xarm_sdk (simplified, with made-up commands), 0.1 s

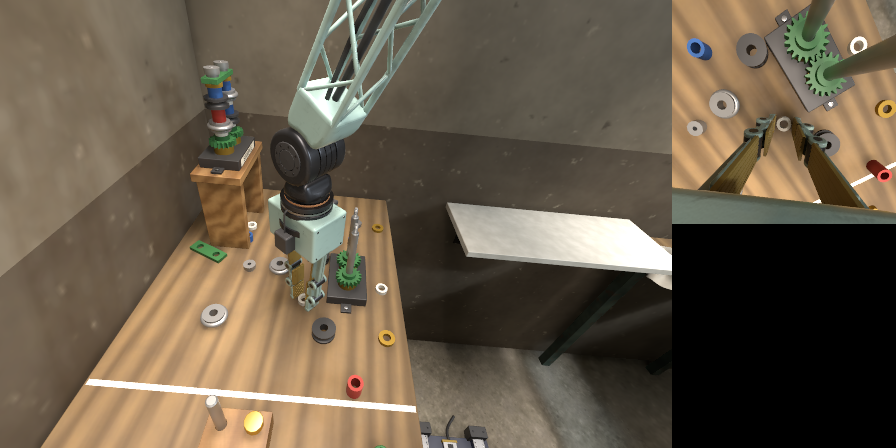R 697 296 27, 0 0 -100, -93 -36 0, 34. Base. Camera 301 462 566, 68 -39 -62, -44 -89 8
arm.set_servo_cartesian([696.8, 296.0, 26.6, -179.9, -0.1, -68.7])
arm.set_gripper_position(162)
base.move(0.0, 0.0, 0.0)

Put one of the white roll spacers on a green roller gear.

arm.set_servo_cartesian([696.7, 295.9, 26.6, -179.9, -0.1, -68.8])
arm.set_gripper_position(68)
base.move(0.0, 0.1, 0.0)
